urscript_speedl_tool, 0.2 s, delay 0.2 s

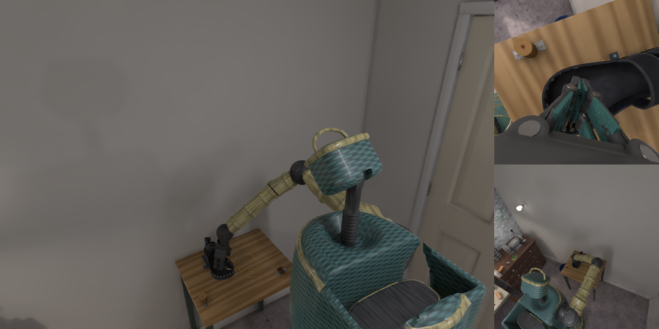R -215 1203 1222, -23 97 4, 15 0 99, 1. Camera 1313, -2 45 89, 100 5 0

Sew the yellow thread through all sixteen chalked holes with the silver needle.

speedl(in_tool([-0.019, -0.002, -0.004, 0.00, 0.00, 0.00]), a=5)
rq_move(255)
